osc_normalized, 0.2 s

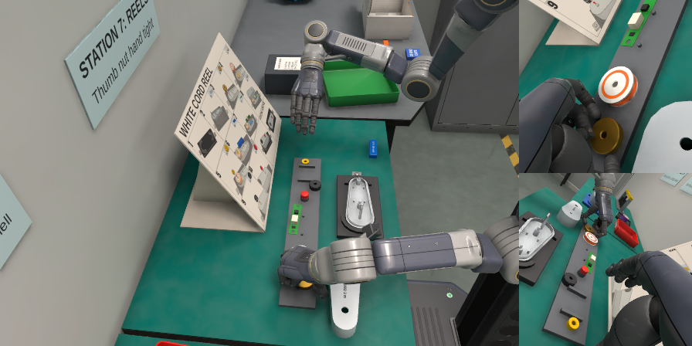R 453 -213 118, 3 34 -94, 10 94 34, 96, tips 15 -12 123, 21 106 124, 4 106 125, -13 107 122, -28 104 102. L 460 204 10, 0 1 -100, -77 64 0, 29, tips 16 -16 107, 16 -77 107, 6 -43 74, -10 -40 66, -21 -39 60. Base. Camera 459 691 794, 12 -72 -69, -99 -11 -6

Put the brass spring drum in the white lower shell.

[0.000, 0.000, 0.000, 0.000, 0.000, 0.000, -1.00, 0.000, 0.000, 0.000, 0.000, 0.000, 0.000, 0.000, 0.000, 0.000, 0.000, 0.000, 0.000, 0.000, 0.000, 0.000, 0.000, 0.001, -0.002, 0.000, 0.000, 0.000, 0.42, 0.002, -0.013, -0.003, 0.000, 0.012, 0.001, 0.000, 0.000, 0.000, 0.000, 0.000, 0.000, 0.000, 0.000, 0.000, 0.000, 0.000, 0.000]
